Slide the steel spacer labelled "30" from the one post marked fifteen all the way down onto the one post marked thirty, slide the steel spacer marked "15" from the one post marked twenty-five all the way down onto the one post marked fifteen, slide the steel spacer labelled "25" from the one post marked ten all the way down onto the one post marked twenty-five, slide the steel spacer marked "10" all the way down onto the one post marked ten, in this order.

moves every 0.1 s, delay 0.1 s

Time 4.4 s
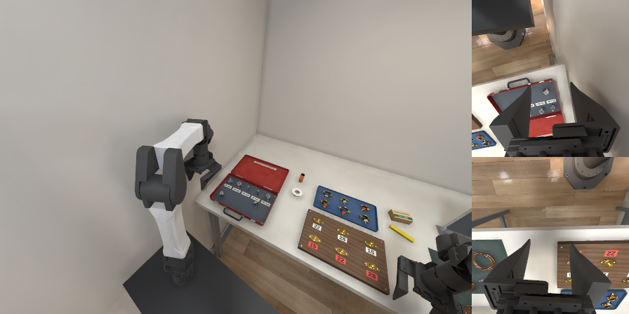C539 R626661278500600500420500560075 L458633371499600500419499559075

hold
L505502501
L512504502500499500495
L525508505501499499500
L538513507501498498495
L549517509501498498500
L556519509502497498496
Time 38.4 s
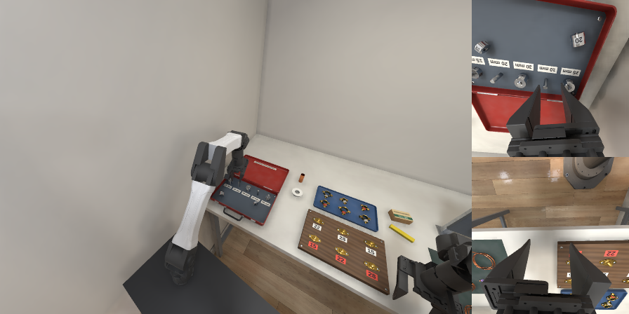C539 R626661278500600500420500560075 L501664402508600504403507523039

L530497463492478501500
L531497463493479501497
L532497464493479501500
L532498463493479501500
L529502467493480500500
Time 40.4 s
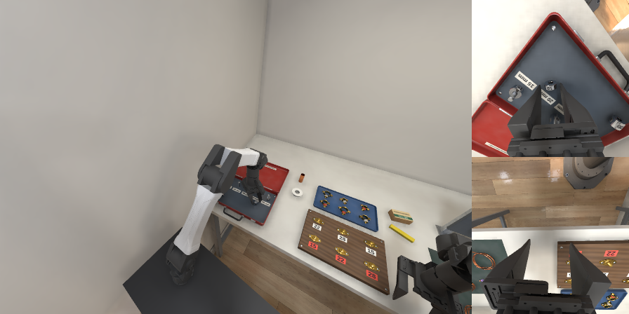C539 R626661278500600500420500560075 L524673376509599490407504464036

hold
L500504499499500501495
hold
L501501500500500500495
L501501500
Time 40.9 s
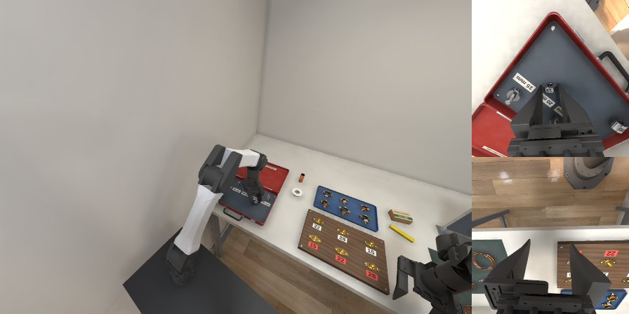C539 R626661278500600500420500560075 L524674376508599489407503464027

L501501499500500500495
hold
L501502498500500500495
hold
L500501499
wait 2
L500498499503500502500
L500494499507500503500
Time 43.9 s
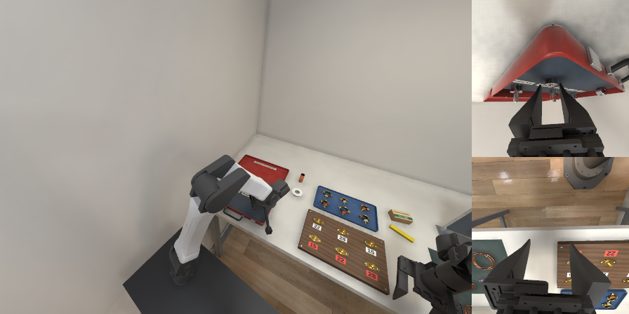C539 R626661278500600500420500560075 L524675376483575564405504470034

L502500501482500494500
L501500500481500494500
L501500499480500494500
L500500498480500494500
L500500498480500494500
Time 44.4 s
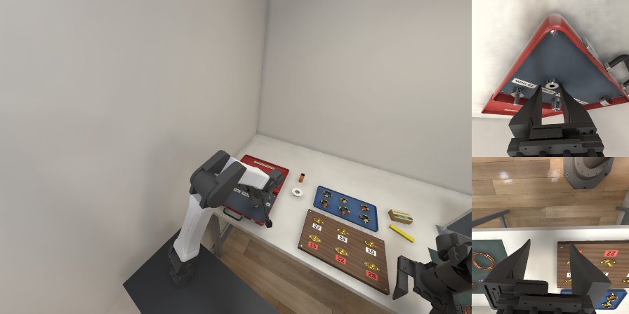C539 R626661278500600500420500560075 L524675376490590543405504469034

L500500499480501494500
L501500499480501494500
L501500499483501494500
L501500500486500495500
L500500500
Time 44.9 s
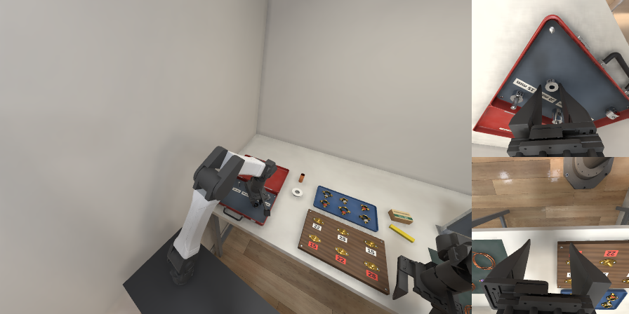C539 R626661278500600500420500560075 L525675375499599516405504469034

L500500501496500499500
hold
L500501501499500500500
hold
L498503500
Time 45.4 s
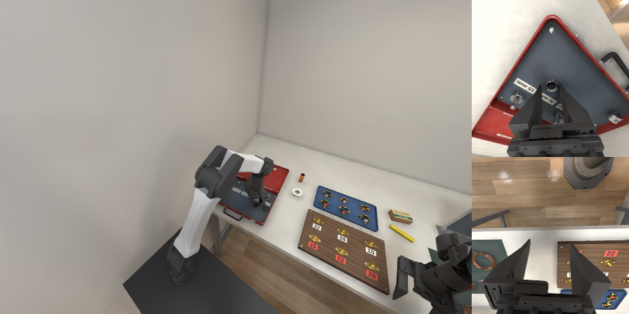C539 R626661278500600500420500560075 L525675375501600509405504469034

L496504499499500500495
hold
L497504498499500501495
hold
L498502499500500500495
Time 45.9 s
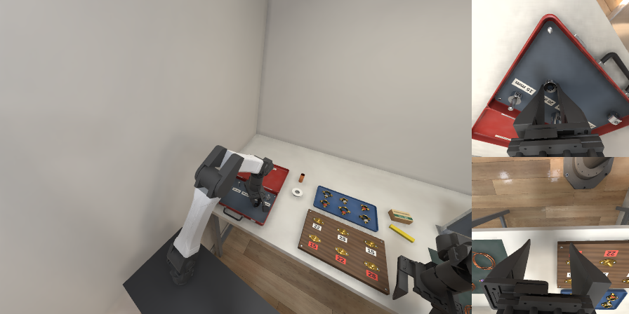C539 R626661278500600500420500560075 L524675375501600509405504469025

hold
L498501499
L498494499
L498485500
L499469500
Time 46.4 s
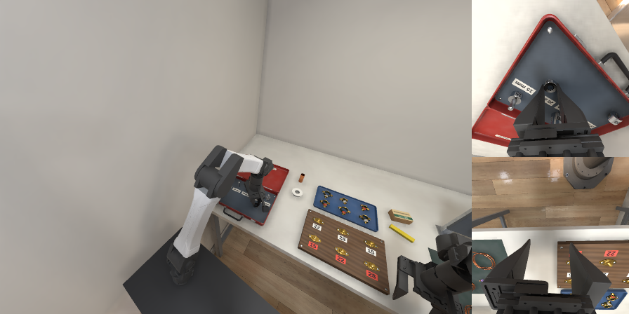C539 R626661278500600500420500560075 L524675375501600509405504469024

L499457507501502500500
L493459521502508499500
L486469534502514498500
L479481544502519498500
L477491548502521499500
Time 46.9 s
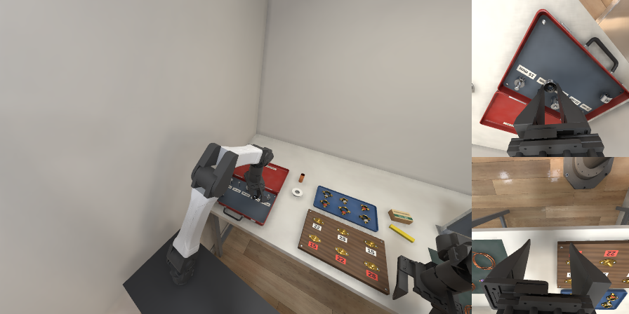C539 R626661278500600500421500561075 L521661381502600509402504479024

L476498547501522500500
L475500545501521500500
L474499540501518500500
L474500534501514500500
L477503524
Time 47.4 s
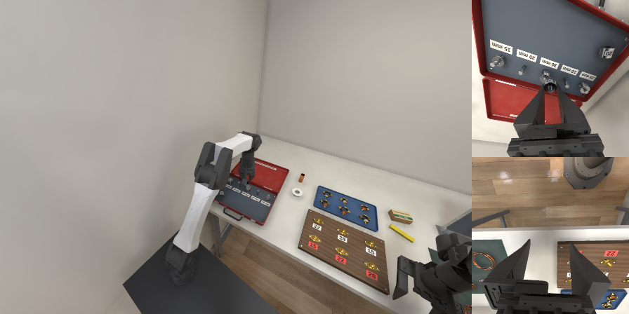C539 R626661278500600500420500560075 L511660399506599510400505507024

L481508515
L487512507
L493514504
L497514501
L499512499
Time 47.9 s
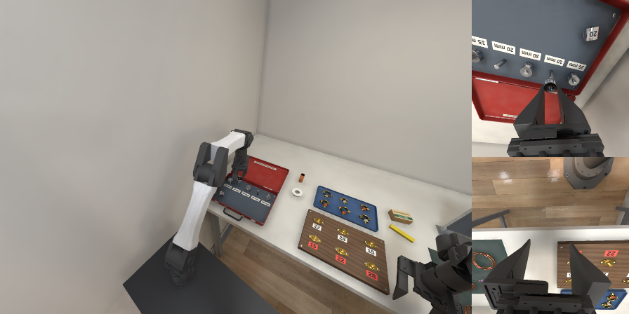C539 R626661278500600500420500560075 L504662406506599511401505514024

L498509499
hold
L499505499
hold
hold
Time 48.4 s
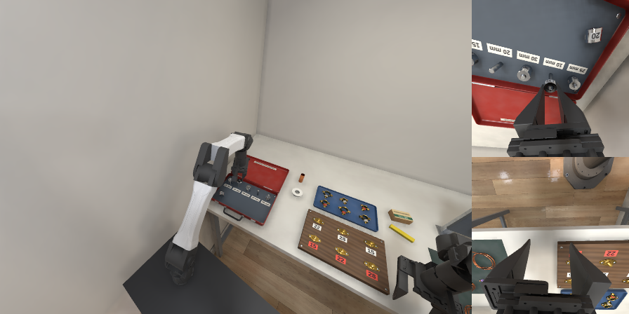C539 R626661278500600500420500560075 L504665406506599511401504514024

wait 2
L500503501
hold
L499504501
L499504501
L500506501
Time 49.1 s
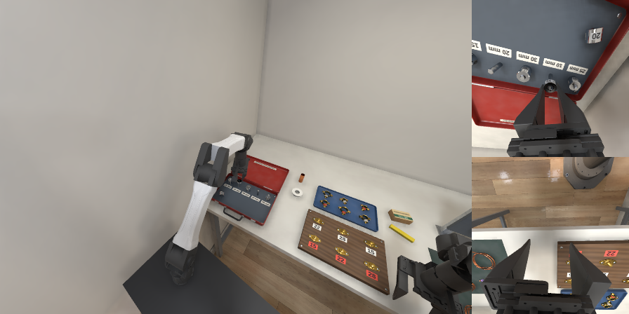C539 R626661278500600500420500560075 L504666406506599511401504514024

L500507500
L499507499
L499508499
L499509499
hold
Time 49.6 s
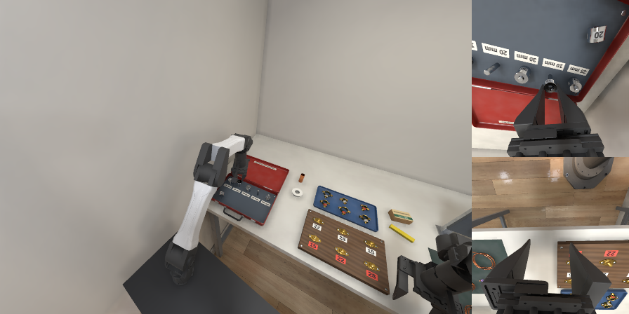C539 R626661278500600500420500560075 L504668406506599511401504514024

L500504499499501499500
hold
hold
L500510499
L500517499
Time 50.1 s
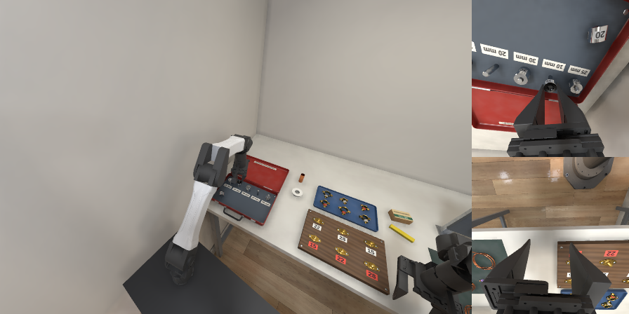C539 R626661278500600500420500560075 L504669406506599511401505515024

L500521499
L500520499
L500517499
L499515499
hold
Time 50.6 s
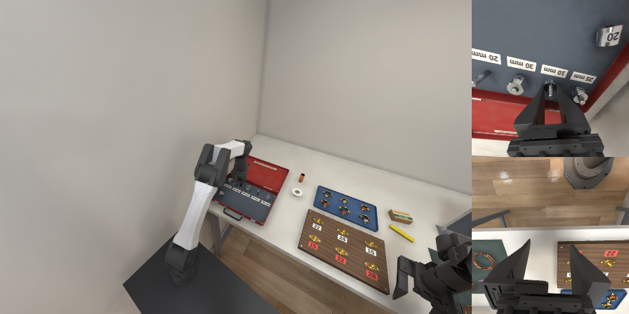C539 R626661278500600500420500560075 L504676407506599511401505515024

hold
L500507498499500500518
L500506498
L498506499
hold
L500506498
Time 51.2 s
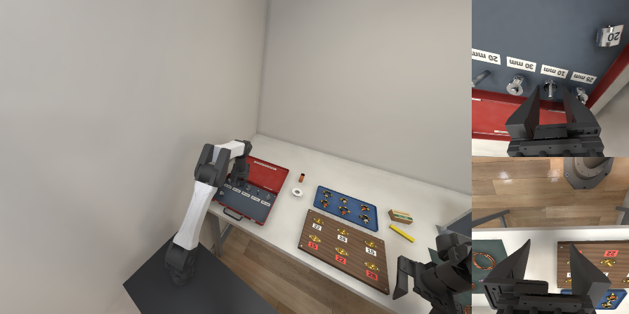C539 R626661278500600500420500560075 L504675406506599511401505515042

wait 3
L500497499
L500488499
L498473499
L498459499
L496449494
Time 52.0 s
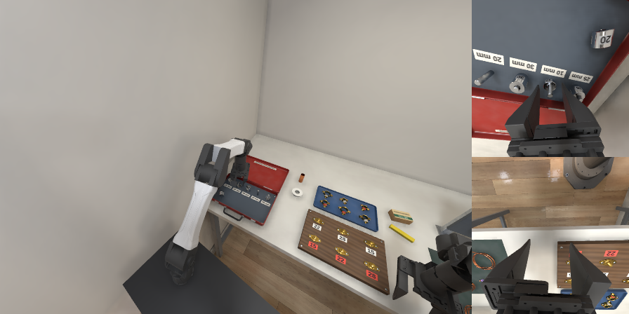C539 R626661278500600500420500560075 L503670405505599509401504514042

L492445488
L489451483
L489460481
L490473481500500499500
L492483484
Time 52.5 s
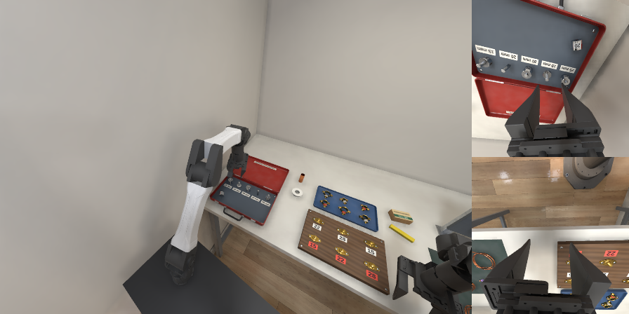C539 R626661278500600500420500560075 L499652400506599511401505514042

L494490490
hold
hold
hold
hold
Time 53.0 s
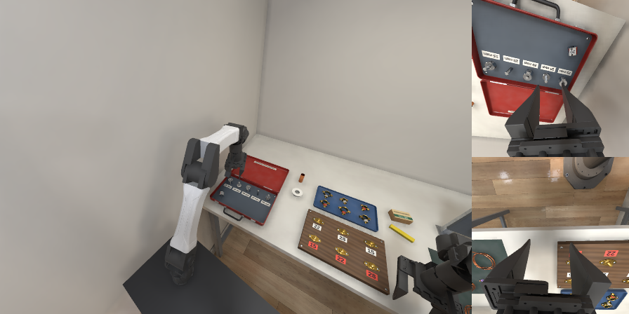C539 R626661278500600500420500560075 L498649397506599510401505514042

hold
hold
hold
hold
hold
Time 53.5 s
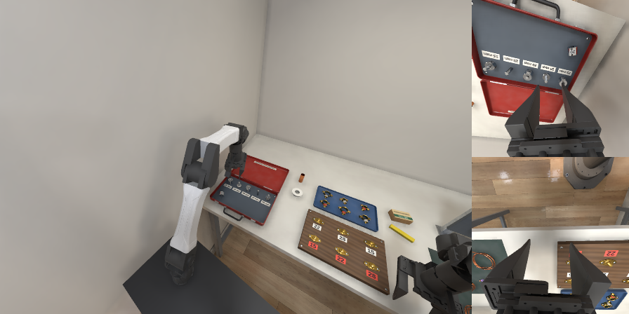C539 R626661278500600500420500560075 L498649397506599510401505514042

done
